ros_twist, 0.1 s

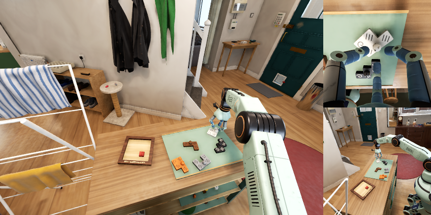R 642 -179 897, 0 -1 -100, -30 -96 1, 35, tips 0 -26 147, 22 13 146, -22 13 146. Base. Camera 59 208 1532, 78 -2 -62, -2 -100 0

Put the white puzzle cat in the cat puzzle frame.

twist: {linear: {x: -0.003, y: -0.001, z: -0.091}, angular: {x: 0.00, y: 0.00, z: 0.00}}
gripper: {position: 0.035}
thumb: {thumb_x: 0.000, thumb_y: 0.000, thumb_z: 0.000}
index: {index_x: 0.000, index_y: 0.000, index_z: 0.000}
middle: {middle_x: 0.000, middle_y: 0.000, middle_z: 0.000}
cmd_vel: {linear: {x: 0.000, y: 0.000}, angular: {z: 0.00}}
